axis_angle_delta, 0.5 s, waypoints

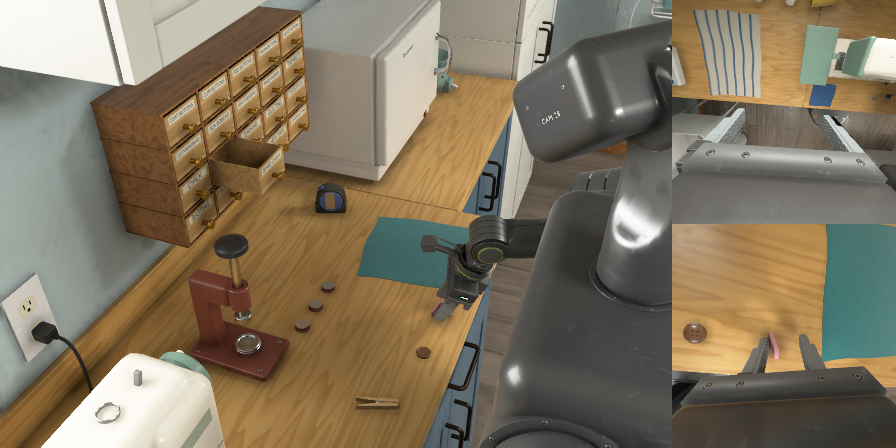R 336 -458 20, 38 -10 -92, 23 -95 19, 43. L 470 641 527, 0 0 -100, 0 -100 0, 110. Camera 96 499 925, 35 -73 -59, -91 -40 -4

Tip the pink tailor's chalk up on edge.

right position: 0.0 0.0 -0.6; rotation: 0.97 0.26 0.00 11.2; gripper: 4.4
left position: 0.0 -0.1 0.1; rotation: 0.51 -0.85 0.17 0.1
